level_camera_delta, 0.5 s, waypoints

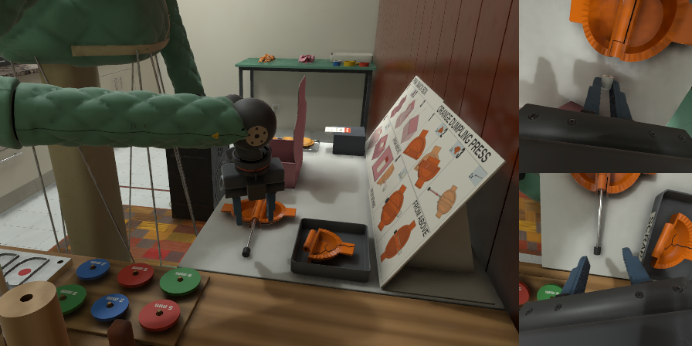R -11 378 680, 2 97 23, 98 -6 18, 52. L 6 428 946, 37 90 -24, -91 40 12, 15. Camera 472, 0 39 92, 100 0 0

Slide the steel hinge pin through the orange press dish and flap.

R476517459527534507500 L501518477498504500491
